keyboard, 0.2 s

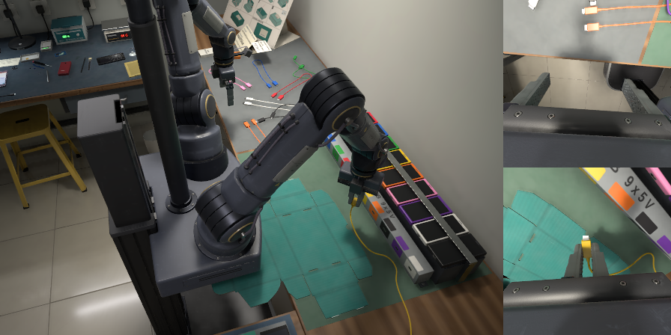R 283 886 739, 0 100 0, 88 0 -48, 12. L -105 834 1210, 0 100 0, 29 0 -96, 110. Base. Camera 998, -1 71 70, 100 2 0

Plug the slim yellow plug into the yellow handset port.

R> d6 r15 w41 e14 x12
